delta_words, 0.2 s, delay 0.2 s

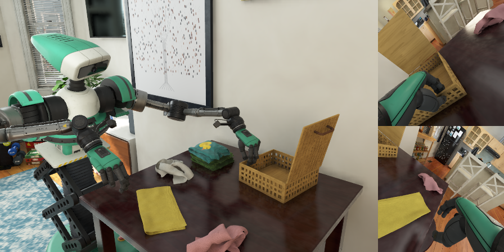R -237 466 822, 13 99 0, 75 -9 -65, 40, tips 15 19 124, 23 74 125, 6 74 125, -10 40 66, -22 39 59. L 232 543 1125, 5 100 -8, -60 9 80, 0, tips 15 -41 124, 24 -56 125, 7 -56 125, -10 -42 56, -22 -42 51. Camera 1352, -1 32 95, 100 3 0

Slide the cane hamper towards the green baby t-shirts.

R right 0t500500500i500500500m500500500r500500500l500499500 L left 20 up 1 near 9 tipaway 0t503475488i497513494m499512494r500500500l501500500
